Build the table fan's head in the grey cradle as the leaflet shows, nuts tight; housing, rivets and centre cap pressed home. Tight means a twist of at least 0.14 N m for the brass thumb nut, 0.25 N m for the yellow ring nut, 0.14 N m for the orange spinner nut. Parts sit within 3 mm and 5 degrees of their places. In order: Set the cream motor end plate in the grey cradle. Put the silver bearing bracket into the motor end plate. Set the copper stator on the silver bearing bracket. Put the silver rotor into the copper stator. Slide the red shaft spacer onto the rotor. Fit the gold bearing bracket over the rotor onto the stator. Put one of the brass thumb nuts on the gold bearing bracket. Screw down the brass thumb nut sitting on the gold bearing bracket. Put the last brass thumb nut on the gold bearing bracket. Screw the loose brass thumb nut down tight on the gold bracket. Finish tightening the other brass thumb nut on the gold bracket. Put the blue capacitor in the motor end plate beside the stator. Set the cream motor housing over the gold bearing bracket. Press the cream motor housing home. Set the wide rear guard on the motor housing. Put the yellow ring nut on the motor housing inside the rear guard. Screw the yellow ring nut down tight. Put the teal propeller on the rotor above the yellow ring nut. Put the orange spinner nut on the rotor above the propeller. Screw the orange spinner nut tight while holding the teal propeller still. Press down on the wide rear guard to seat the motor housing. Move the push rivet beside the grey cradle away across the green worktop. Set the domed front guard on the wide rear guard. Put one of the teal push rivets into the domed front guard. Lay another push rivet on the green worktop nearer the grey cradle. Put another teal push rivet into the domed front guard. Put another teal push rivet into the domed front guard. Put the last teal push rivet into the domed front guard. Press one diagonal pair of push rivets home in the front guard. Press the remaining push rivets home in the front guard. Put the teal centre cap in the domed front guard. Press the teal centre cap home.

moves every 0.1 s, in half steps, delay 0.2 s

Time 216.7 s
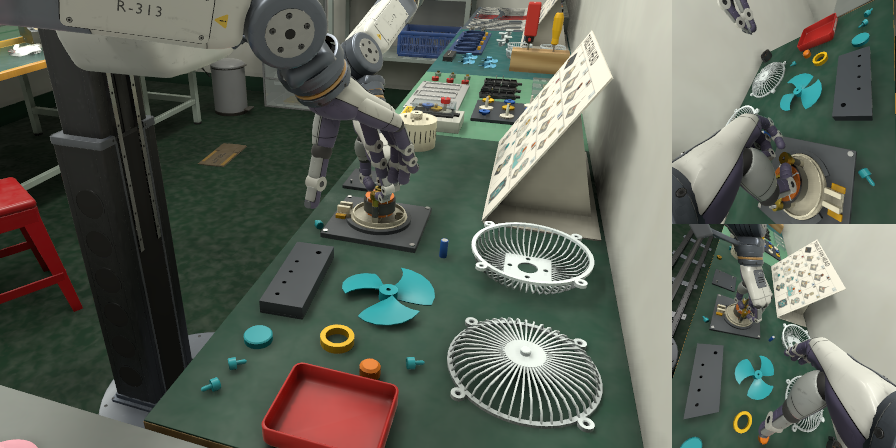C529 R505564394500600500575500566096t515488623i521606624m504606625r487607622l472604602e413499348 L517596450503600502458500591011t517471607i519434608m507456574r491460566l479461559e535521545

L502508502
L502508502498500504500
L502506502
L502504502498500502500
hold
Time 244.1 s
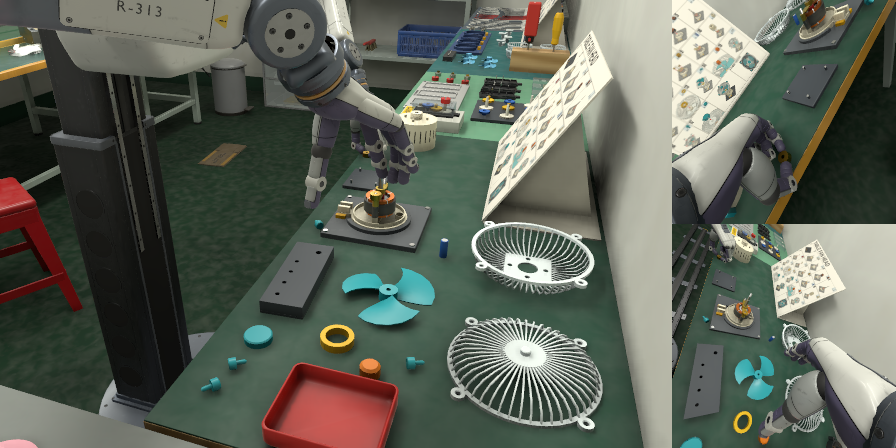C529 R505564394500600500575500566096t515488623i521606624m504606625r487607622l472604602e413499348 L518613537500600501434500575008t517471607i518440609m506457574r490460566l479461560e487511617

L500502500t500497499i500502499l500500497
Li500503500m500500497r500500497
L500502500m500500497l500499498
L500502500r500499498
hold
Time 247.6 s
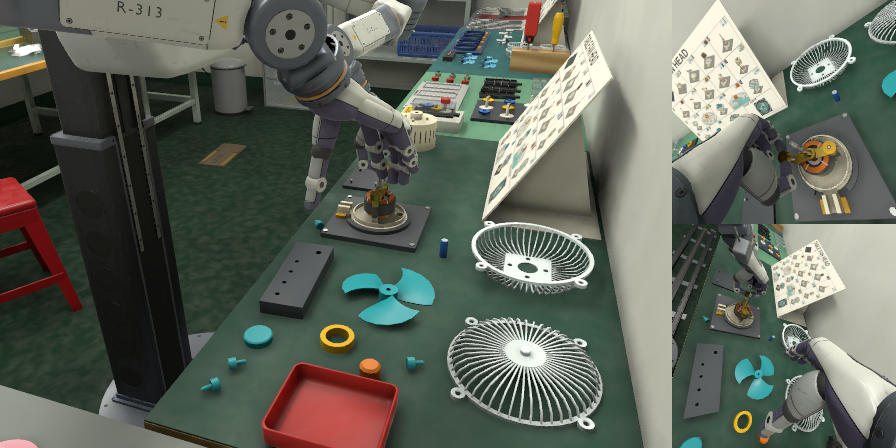C529 R505564394500600500575500566096t515488623i521606624m504606625r487607622l472604602e413499348 L522592466500600501400500506006t517469606i519440608m506457567r490458559l479459554e531535543

hold
hold
L500504500502500502500
L502506498504500504500
L502510498502500504500
L500510500
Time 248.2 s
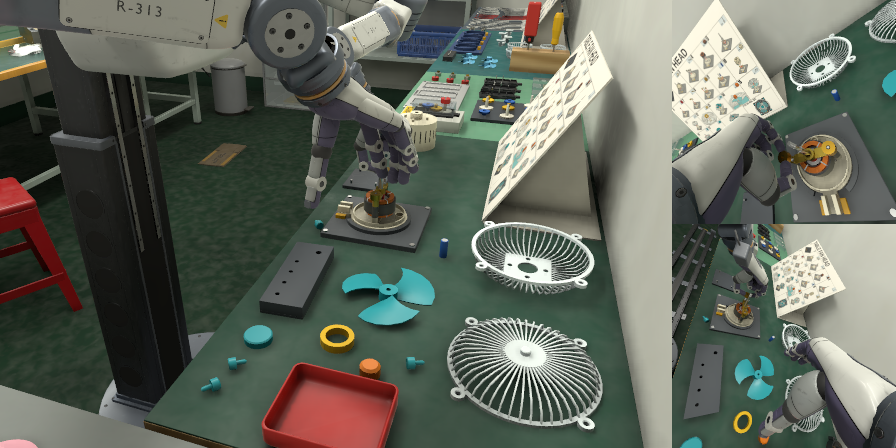C529 R505564394500600500575500566096t515488623i521606624m504606625r487607622l472604602e413499348 L522593466499600502400499506006t517469606i519440608m506457567r490458559l479459554e531536542

L498512500
L500512500
L500512500
L500510500
hold
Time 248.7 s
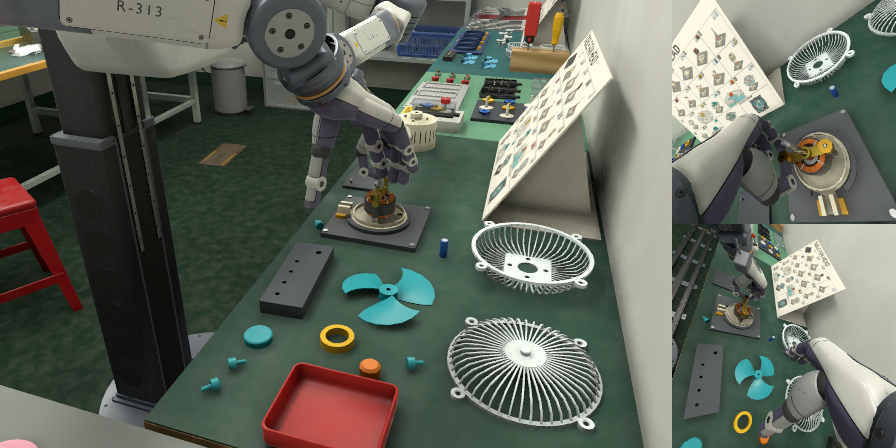C529 R505564394500600500575500566096t515488623i521606624m504606625r487607622l472604602e413499348 L522596465498600502400498506006t517469606i519440608m506457567r490458559l479459554e531537542

L500500500
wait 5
Lt500496499i500504499
Lt500499499i500499499m500500502r500500501l500500501
Lt500503500i500495500m500500503r500500502l500500502
Lm500500503r500500503l500500503
Lt501503500m500500503r500500503
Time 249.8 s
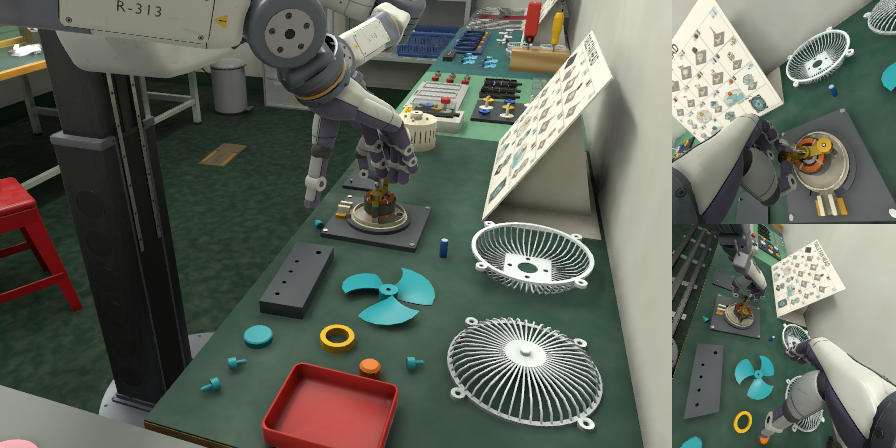C529 R504564394500600500575500566096t515488623i521606624m504606625r487607622l472604602e413499348 L522596465498600502400498506006t517469606i518439607m506457568r490458560l478459554e530537542

Li499499500
Lt502500500m500500502r500501502l501501501
Lt501499500i499501500m500500502l501501501
Lt500497500i500504500l500500501
Lt500495499i501507499r500500501l500500501
Lt500494499i501508499
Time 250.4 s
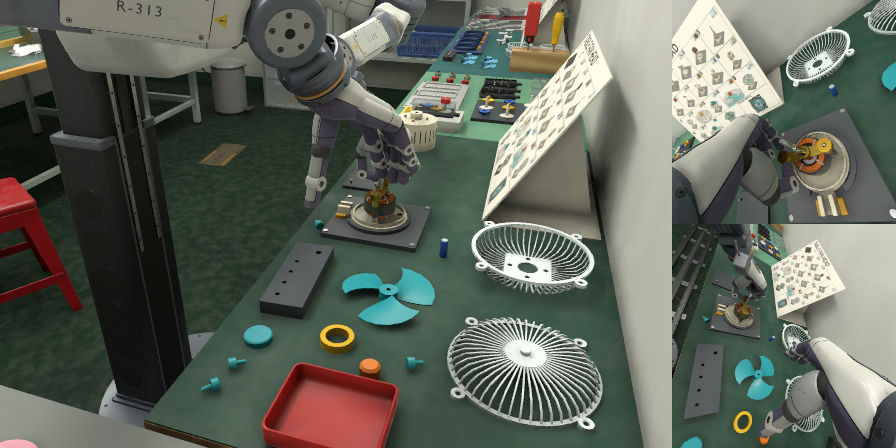C529 R505564394500600500575500566096t515488623i521606624m504606625r487607622l472604602e413499348 L522596465498600502400498506010t519472606i518435608m506457572r490459564l479460558e530537542

Lt499495499m500499501
Lt498495499i501504499r500500501l500500501
Lt497496498i502504498
Lt496495498i503505498
Lt496495498i504505498m500500501
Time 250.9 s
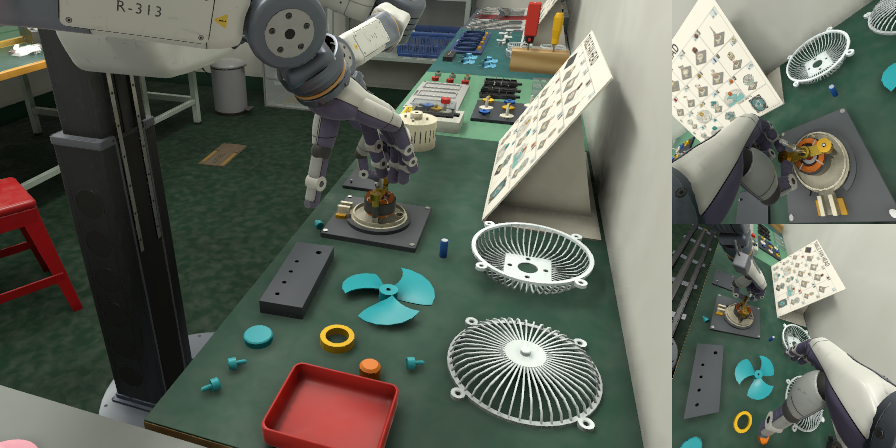C529 R504564394500600500575500566096t515488623i521606624m504606625r487607622l472604602e413499348 L522596465498600502400498506005t518469606i518440608m506456573r490459565l479460559e530537542

Lt496495499i504506498
Lt497494499
Lt497494499i501506498
Lt498494498i500505498
Lt497500499i503500499
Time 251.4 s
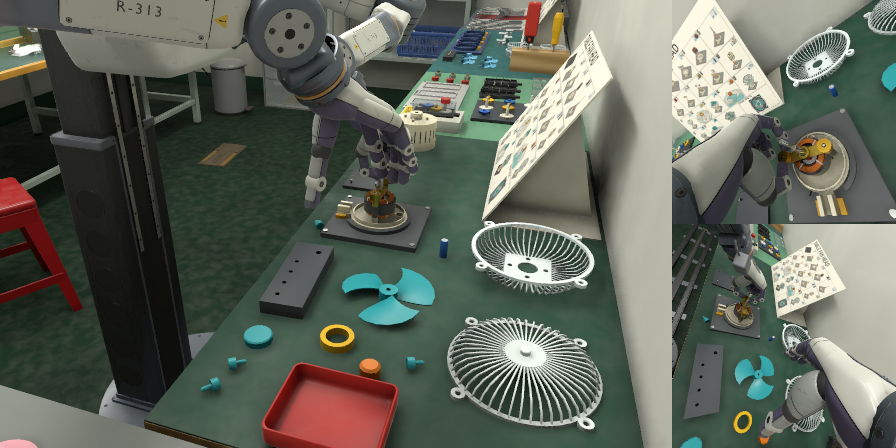C529 R505564394500600500575500566096t515488623i521606624m504606625r487607622l472604602e413499348 L522596465498600502400498506003t511467607i525442608m506456574r490459566l478460559e530537542

Lt496502499i504497499
Lt497503500i503496500
Lt502503500i499495500
Lt508503500i494495500
Lt511503500i490496500
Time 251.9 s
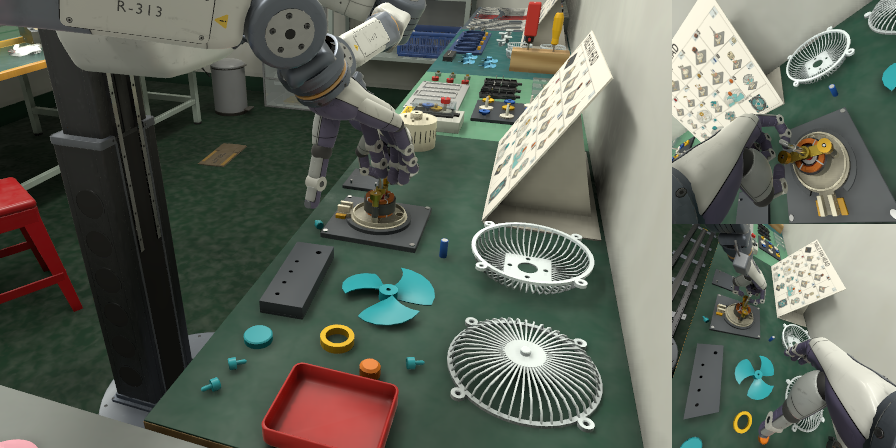C529 R505564394500600500575500566096t515488623i521606624m504606625r487607622l472604602e413499348 L522596466498600502400498506005t506468606i529440607m506456574r490459566l478460559e530537542

Lt509502500i491498500
Lt506500500i495502500
Lt502496499i499505499
Lt501494499i501508499
Lt499494499
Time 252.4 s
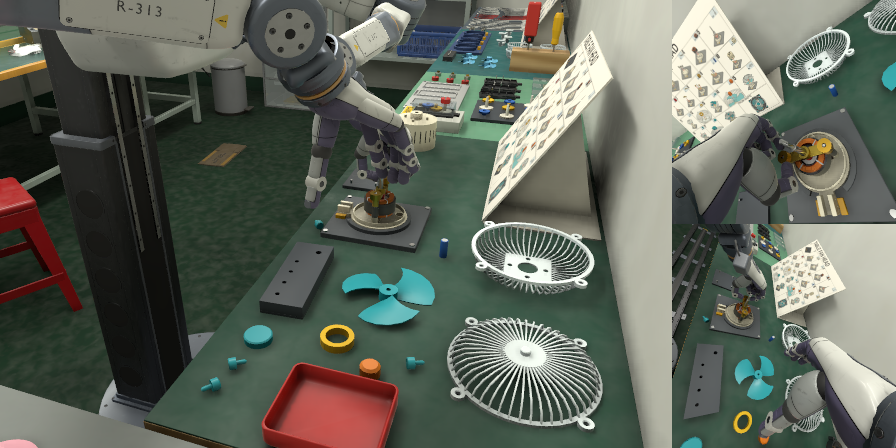C529 R505564394500600500575500566096t515488623i521606624m504606625r487607622l472604602e413499348 L522596465498600502400498506010t519471606i518436607m506456574r490459566l478460559e530537542

hold
Lt498496499
Lt497496498i502505498
Lt496495498i503505498
Lt495495498i504505498
